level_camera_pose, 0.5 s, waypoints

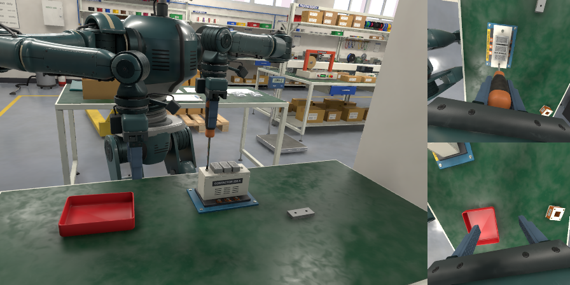R -153 281 578, 2 100 -1, 35 -2 -94, 80. L 9 220 754, 0 100 0, 23 0 -97, 29. Base. Camera 470, 3 35 94, 100 -8 0
R462570394502600499535498406080 L502555439500600500523500403029 B500500500

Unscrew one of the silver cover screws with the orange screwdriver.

L502554439500600500508500400001
